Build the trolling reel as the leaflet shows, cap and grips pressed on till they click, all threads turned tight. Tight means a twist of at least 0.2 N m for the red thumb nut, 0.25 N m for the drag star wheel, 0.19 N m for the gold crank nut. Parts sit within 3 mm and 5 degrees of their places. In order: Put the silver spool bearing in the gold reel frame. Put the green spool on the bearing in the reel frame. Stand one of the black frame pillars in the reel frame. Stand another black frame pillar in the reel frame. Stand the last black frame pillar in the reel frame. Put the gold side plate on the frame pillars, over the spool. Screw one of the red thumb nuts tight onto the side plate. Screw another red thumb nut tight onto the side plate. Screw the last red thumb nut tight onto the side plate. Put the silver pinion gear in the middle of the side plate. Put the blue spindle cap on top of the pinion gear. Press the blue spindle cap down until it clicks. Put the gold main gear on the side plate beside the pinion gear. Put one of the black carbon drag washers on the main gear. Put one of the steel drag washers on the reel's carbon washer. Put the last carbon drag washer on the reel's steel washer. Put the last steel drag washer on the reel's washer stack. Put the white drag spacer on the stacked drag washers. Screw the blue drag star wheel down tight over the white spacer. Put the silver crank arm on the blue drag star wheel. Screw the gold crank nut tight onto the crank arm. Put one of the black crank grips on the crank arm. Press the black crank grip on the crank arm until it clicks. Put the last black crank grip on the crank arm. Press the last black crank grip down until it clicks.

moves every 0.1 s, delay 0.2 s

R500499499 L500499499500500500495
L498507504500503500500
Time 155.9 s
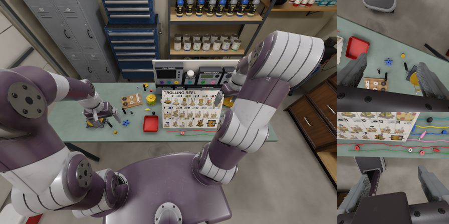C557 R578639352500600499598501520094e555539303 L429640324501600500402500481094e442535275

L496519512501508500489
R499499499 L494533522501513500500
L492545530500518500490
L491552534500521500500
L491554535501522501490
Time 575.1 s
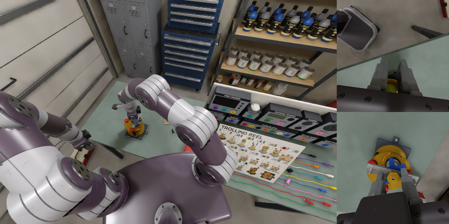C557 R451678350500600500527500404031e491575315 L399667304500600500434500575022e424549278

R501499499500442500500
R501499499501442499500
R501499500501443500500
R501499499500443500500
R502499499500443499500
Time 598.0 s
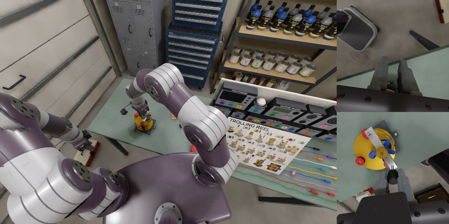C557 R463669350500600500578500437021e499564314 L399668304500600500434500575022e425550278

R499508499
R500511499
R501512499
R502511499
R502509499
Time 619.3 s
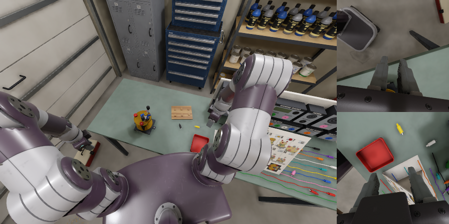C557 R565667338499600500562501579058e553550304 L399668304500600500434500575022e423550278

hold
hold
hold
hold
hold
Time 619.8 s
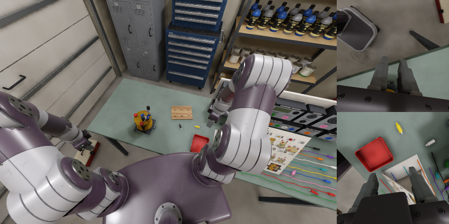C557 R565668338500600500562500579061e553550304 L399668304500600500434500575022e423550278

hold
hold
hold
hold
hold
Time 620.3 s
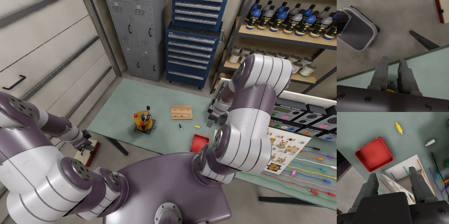C557 R565668338500600500562500579061e553550304 L399668304500600500434500575022e424550278

done
